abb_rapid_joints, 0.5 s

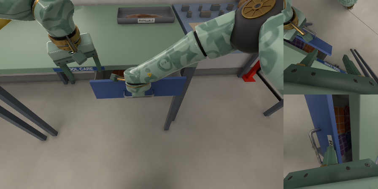R joints 113 0 -133 90 -141 61 5, 597 -5 817, 62 1 -79, 79 3 62, 0. L joints 132 34 -122 104 -98 80 -121, 526 167 966, 14 0 -99, -32 95 -5, 81. Torso joints 249. Base. Head -3 52. Camera 179 -4 1276, 61 -3 -79, -5 -100 0
T_ROB_R: MoveAbsJ [112.8,-0.4,-132.8,89.7,-141.2,61.3,4.8], vmax, fine, tool0;
T_ROB_R: g_MoveTo 0.0;
T_ROB_L: MoveAbsJ [132.4,33.5,-122.1,104.5,-97.9,80.0,-121.1], vmax, fine, tool0;
T_ROB_L: g_MoveTo 81.0;
Set_torso [248.7];
Set_base [0.0,0.0,0.0];
Set_head [-3.0,52.1];

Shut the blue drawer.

T_ROB_R: MoveAbsJ [110.5,-1.3,-132.9,82.1,-141.0,58.3,1.8], vmax, fine, tool0;
T_ROB_R: g_MoveTo 0.2;
T_ROB_L: MoveAbsJ [132.4,33.5,-122.2,104.4,-97.9,79.9,-121.2], vmax, fine, tool0;
Set_base [0.0,-0.1,0.0];
